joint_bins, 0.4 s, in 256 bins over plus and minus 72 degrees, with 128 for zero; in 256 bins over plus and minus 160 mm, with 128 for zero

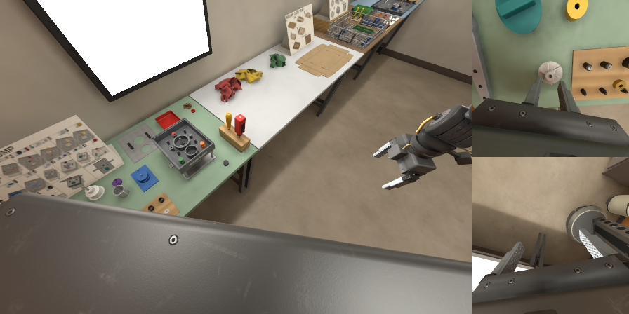R joints 115 64 -122 118 -77 5 -125, 419 -440 1128, 0 0 -100, -100 6 0, 110. L joints 48 92 -134 119 -5 -28 -53, 81 524 883, 0 0 -100, 59 -81 0, 32. Torso joints 915. Base. Camera 116 10 1595, 51 8 -86, 15 -99 0

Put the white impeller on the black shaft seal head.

128 128 128 128 128 128 128 255 126 125 126 126 132 128 128 73 128 128 128 128
